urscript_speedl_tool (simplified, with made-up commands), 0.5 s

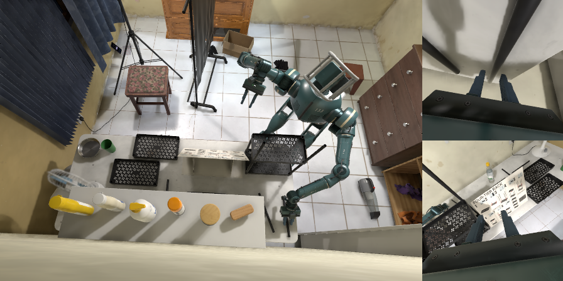R 209 1088 675, -35 70 -63, -87 0 48, 37. L 508 1556 101, 2 77 -64, 100 0 2, 32. Base. Camera 1582, 2 92 39, 100 -2 0

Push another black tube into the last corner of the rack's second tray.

right: speedl(in_tool([0.000, 0.000, 0.000, 0.00, 0.00, 0.00]), a=5)
right: rq_move(168)
left: speedl(in_tool([0.010, 0.001, 0.012, 0.00, 0.00, 0.00]), a=5)
left: rq_move(180)
set_base([0.000, 0.000, 0.000])
